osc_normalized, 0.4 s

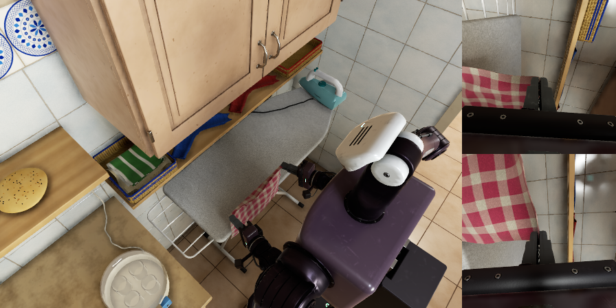R 379 -258 1062, 97 10 -22, 22 0 98, 2. L 377 48 1061, 96 -17 -21, 22 0 98, 1. Base. Camera 41 399 2140, 40 -42 -81, -74 -68 -2

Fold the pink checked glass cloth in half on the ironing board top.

[0.310, -0.001, -0.142, 0.005, 0.223, -0.004, 1.00, 0.316, -0.001, -0.135, 0.001, 0.229, 0.004, 1.00, 0.000, 0.000, 0.000]
